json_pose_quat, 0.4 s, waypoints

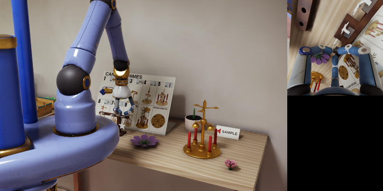R 382 261 110, -1 0 -100, 86 52 -1, 16, tips 0 -16 133, 14 8 133, -14 8 133. Base. Camera -286 -985 598, 52 81 -27, 85 -53 1
{"arm": {"position": [0.382, 0.261, 0.110], "rotation": [0.001, -0.491, -0.871, 0.003], "gripper": 0.016, "thumb": [0.000, -0.016, 0.133], "index": [0.014, 0.008, 0.133], "middle": [-0.014, 0.008, 0.133]}, "base": [0.000, 0.000, 0.000]}

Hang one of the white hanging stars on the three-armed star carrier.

{"arm": {"position": [0.382, 0.262, 0.103], "rotation": [0.001, -0.491, -0.871, 0.002], "gripper": 0.012, "thumb": [0.000, -0.015, 0.132], "index": [0.013, 0.007, 0.132], "middle": [-0.012, 0.007, 0.132]}}
